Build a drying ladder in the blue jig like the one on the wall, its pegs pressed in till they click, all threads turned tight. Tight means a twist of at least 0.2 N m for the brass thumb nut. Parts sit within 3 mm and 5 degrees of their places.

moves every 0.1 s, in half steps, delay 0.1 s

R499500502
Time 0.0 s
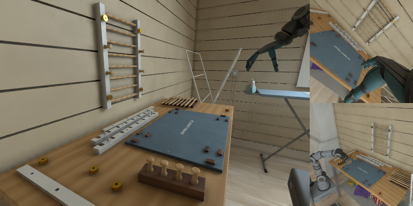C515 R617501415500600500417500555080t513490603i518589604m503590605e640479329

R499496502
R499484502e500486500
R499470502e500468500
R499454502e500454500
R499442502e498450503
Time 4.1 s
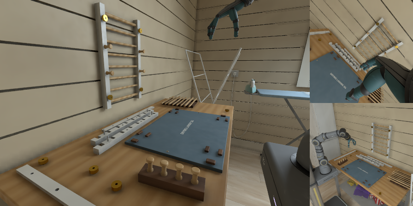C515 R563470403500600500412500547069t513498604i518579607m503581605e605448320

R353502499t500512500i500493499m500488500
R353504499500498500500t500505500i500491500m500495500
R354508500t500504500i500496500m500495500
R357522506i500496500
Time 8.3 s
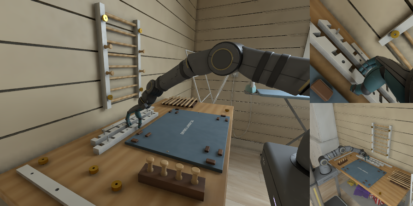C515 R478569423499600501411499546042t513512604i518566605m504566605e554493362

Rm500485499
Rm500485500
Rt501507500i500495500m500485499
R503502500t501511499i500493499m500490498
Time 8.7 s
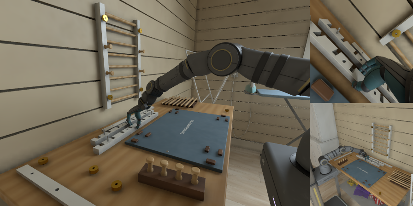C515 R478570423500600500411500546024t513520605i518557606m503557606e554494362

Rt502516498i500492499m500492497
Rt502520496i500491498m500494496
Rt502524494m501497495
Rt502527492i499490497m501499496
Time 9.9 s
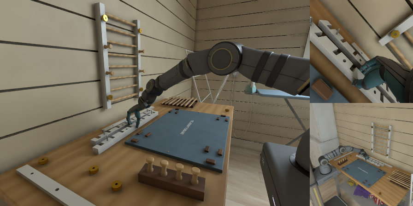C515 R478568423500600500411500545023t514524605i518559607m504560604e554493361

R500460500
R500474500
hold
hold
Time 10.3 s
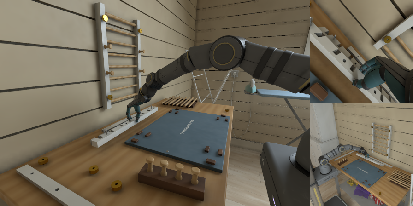C515 R478562423500600500411500545023t514524605i518559607m504560604e554490360

hold
R504494501
R511490500
R528486496
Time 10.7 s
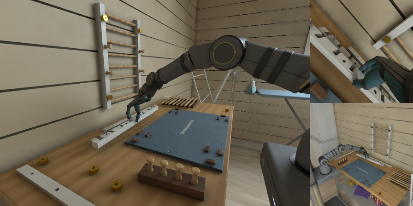C515 R478561423500600500411500545023t514524605i518559607m504560604e554489360

R551484493
R582484489
R607486482e563418491
R627490479
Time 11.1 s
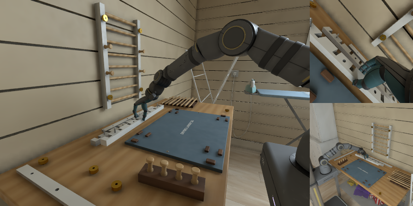C515 R489559421500600500411500546023t514524605i518559607m504560604e560481360

R635494479
R639496480497502500500
R638498479
R638498479
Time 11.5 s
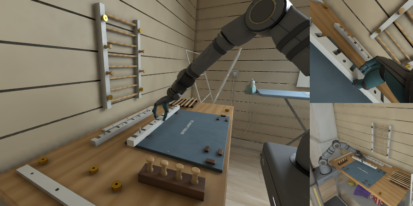C515 R513558418499600500411500546023t514524605i518559607m504560604e576467359

R638498479
R639498480
R638500479497500500500
R638502479
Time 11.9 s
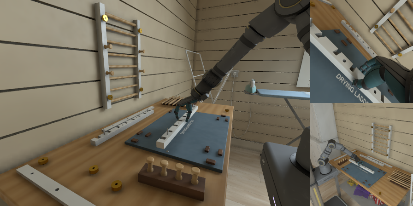C515 R539558414500600500411500546023t514524605i518559607m504560604e593459356

R637502480
R637506480
R630510482499500501500
R601518485
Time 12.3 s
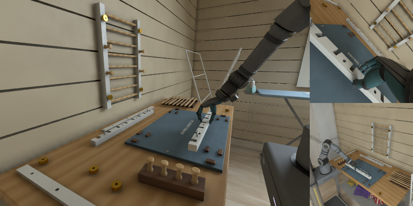C515 R564559410499600499411500547023t514524605i518559607m504560604e603455350

R568520492
R532516495
hold
hold
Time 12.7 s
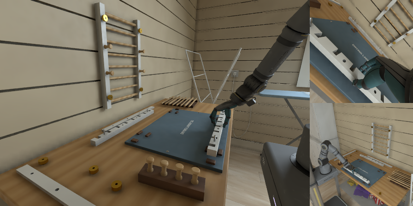C515 R576562408499600499411499547023t514524605i518559607m504560604e608456349

hold
hold
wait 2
R499500501
R499504501
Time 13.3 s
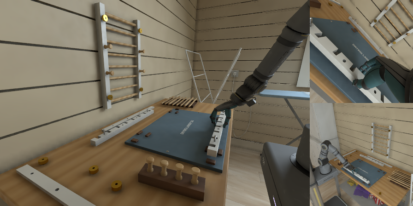C515 R576562408499600498412500547023t514524605i518559607m504560604e609456349

R499508501497500500500
R499510501
R499510501
R500510500
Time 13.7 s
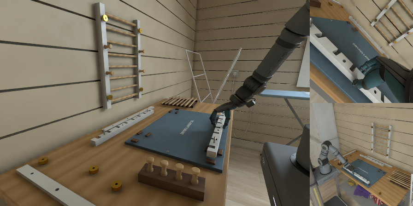C515 R576564408499600497412500547023t514524605i518559607m504560604e609456350

R500510500
R500510500
R500510500
R500508500
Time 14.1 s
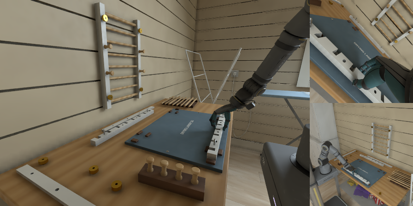C515 R576566408499600497411500547023t514524605i518559607m504560604e610458352

R499506501
hold
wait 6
Rt497486499i500509500m500509500
Rt496479498i500514500m500515499
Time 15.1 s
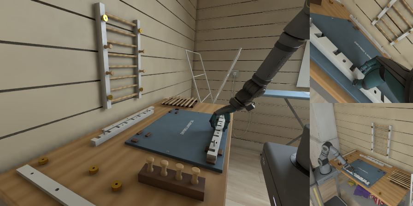C515 R576567408499600497412500547022t514524605i518559607m504560604e610458353

Rt497480498i500517499m500516499
R499502499t498488498i500507499m500505500
Rt499498499i500497499m500496501
Rt499505501i500493500m500493502
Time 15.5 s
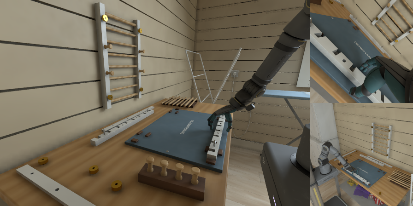C515 R576567408499600497412500547056t511506604i518574606m504575603e610458353

Rt500506501i500494500m500494501
Rt500506501
hold
hold
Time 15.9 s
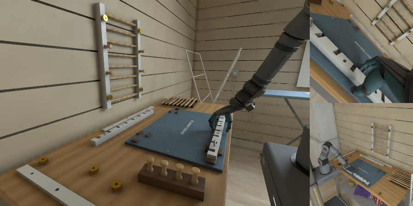C515 R576567408499600497412500547044t510510604i518567606m504567605e610458353

hold
R499482501
R499466501
R499454501
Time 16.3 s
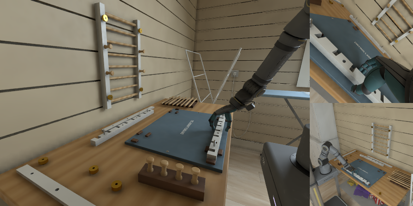C515 R576565408499600497411500547042t510512605i518566606m504567605e610458353

R500456500
R500468500
hold
hold
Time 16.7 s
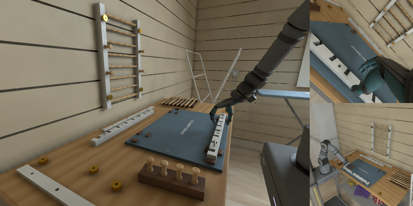C515 R576558408499600497411500547042t510512605i518566606m504567605e607455347

hold
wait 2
B502496500
B509486500
B518473500
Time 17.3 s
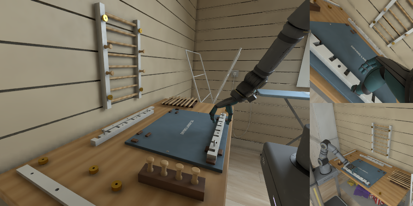C515 R576558408499600497412500547042t510512605i518566606m504567605e607454347

B526462500
B529458501
B527461501
B520471500
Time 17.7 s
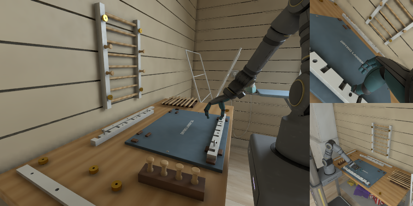C515 R574558425499600497411500547042t510512605i518566606m504567605e605454364

B511484500
hold
hold
hold
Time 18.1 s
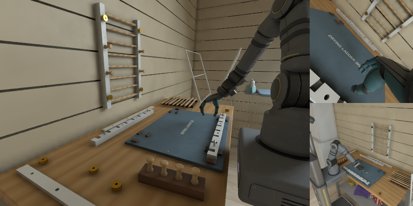C515 R573558435499600497411500546042t510512605i518566606m504567605e604454373

R499500501
hold
hold
R480490501t503500500
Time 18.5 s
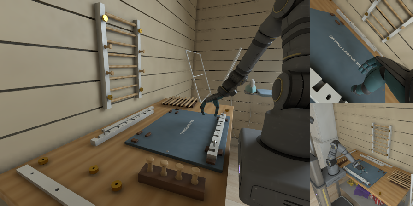C515 R573558435499600497411500546042t510512605i518566606m504567605e604454373

R455484501
R414482504500500497500
R381486504498500496500
R359490504498500496500
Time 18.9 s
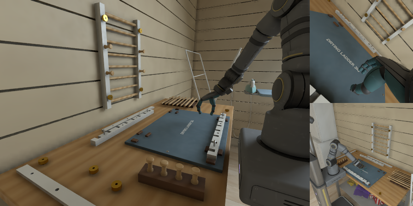C515 R566556435499600497411501547041t513512605i518566606m504567605e602454373

R352494503500500494500
R350496504498500493500
R350498504498500493500
R350500504498500493500
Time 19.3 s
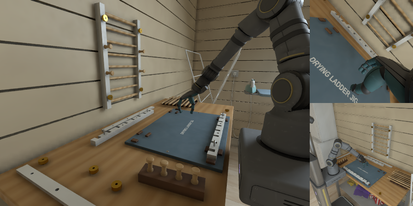C515 R539555435503600496411505546041t513512605i518566606m504567605e592456377

R350500504500500494500
R352500503500500494500
R352500503498500496500
R352504503497500494500
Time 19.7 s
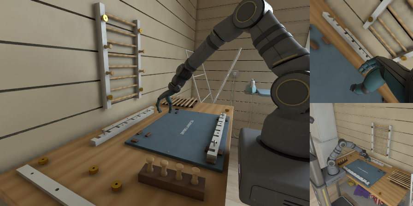C515 R512555436508600495412509546041t513512605i518566606m504567605e575462380

R352508503498500493500
R354518503
R364530504500500497500
R398542503
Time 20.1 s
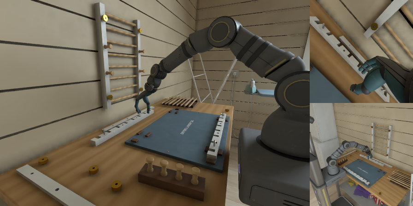C515 R485556437512599494412514546041t513512605i518566606m504567605e556476381

R439546500
R476532502
hold
hold
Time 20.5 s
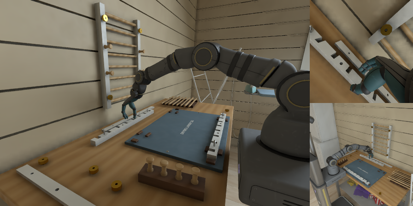C515 R471564437513599493412515545041t513512605i518566606m504567605e547491383

hold
hold
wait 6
R500508500
R500518500
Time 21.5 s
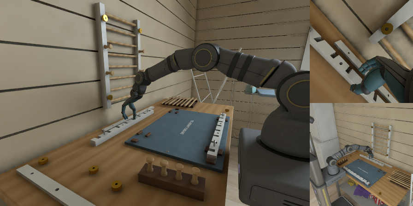C515 R471564437512599493412514546041t513512605i518566606m504567605e547491383

R500526500
R500526500
R500522500
R500516500
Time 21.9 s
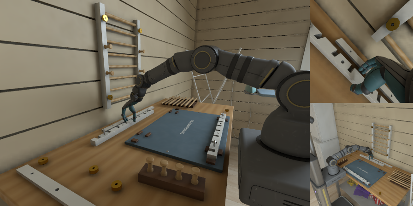C515 R470568437512599493412514546041t513512605i518566606m504567605e547493383

hold
hold
hold
Rt501506500i500495499m500493500
Rt501512500i500488499m500490500
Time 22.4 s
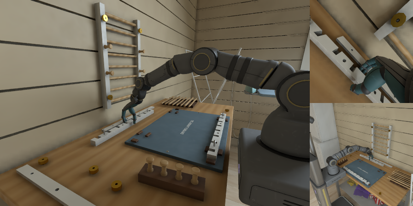C515 R470570437512599493412514546041t513512605i518566606m504567605e546495383

Ri500489500
hold
R501500501t501506500i500491500m499495500
R501500501t501509498i500488498m499494499
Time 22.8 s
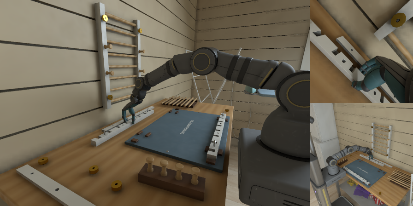C515 R470570437512599493412514546025t514520605i518558606m504559605e546494383

Rt501513498m499493499
Rt501517496
Rt502521494m500495498
Rt502524492m501496498
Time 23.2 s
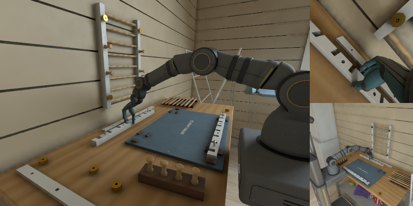C515 R470570437512599493412514546023t514520605i518555606m502556606e546495384

hold
hold
hold
R500496500
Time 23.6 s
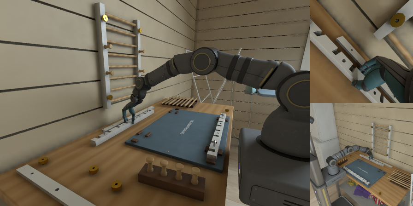C515 R470570437512599493412514546023t514522605i518558607m503558606e546494384

R500490500
R500476500
R500460500
R501454501
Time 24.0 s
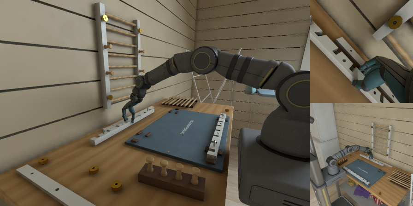C515 R470568437512599493412514546023t514523605i518558607m503559606e547494383

R501460501
R501474501
hold
R500496500
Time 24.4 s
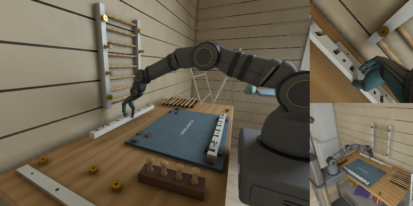C515 R470562437512599493412514546023t514523605i518558607m503559606e547490383

hold
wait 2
B500499499
hold
B502499499
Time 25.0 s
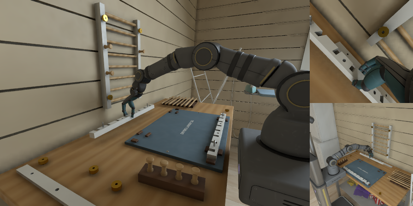C515 R470562437512599493412514546023t514523605i518558607m503559606e547490383

B510500500
B517500500
B516500500
hold
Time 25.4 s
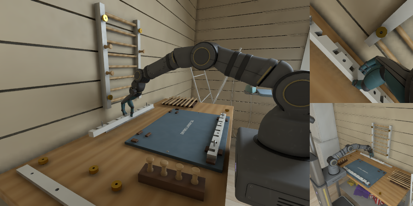C515 R468561439512599493412514546023t514523605i518558607m503559606e544490385

hold
hold
hold
hold
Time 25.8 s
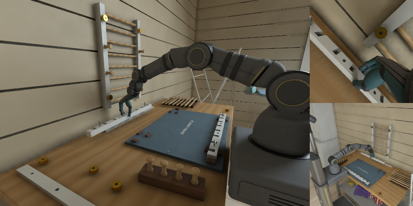C515 R466561440512599493412514546023t514523605i518558607m503559606e543490386

hold
hold
R503492500
R504484498
R517468497
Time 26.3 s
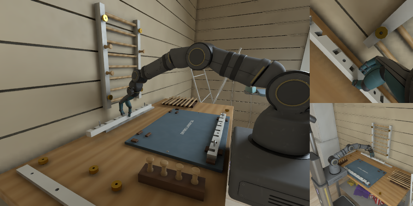C515 R466561440512599493412514546023t514523605i518558607m503559606e543490386

R534454490500502500500
R559452484500512500500
R580458476500526500500
R586470476500544500500
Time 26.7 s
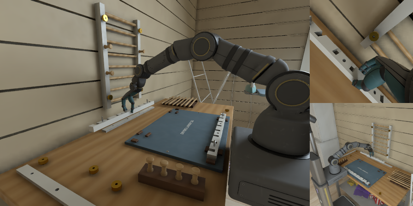C515 R473554438512599493414514550023t514523605i518558607m503559606e549476381

R580480476500556500500
R571488479500564500500
R566492482499566499500
R565494484499568499500
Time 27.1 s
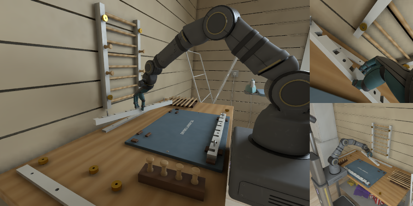C515 R486551434509599490433513573023t514523605i518558607m503559606e552467372

R563496485500566500500
R563498482501566499500
R563498482501566499500
R563498482501566499500
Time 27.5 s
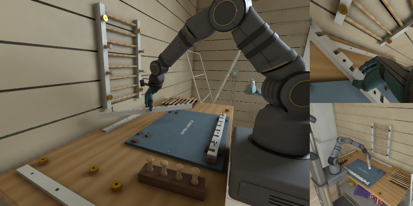C515 R498550431503599487468514594023t514523604i518558607m503559606e552463360

R562498484501566499500
R562498484501566499500
R560498482500566500500
R562498481500566500500
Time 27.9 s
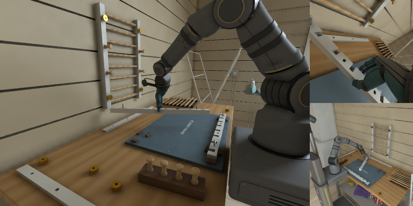C515 R509550427498599487509513599023t514523604i518559607m503559606e550463351

R563498482500566497500
R563498482500566497500
R562498484500566497500e485514475
R562498484500566500500
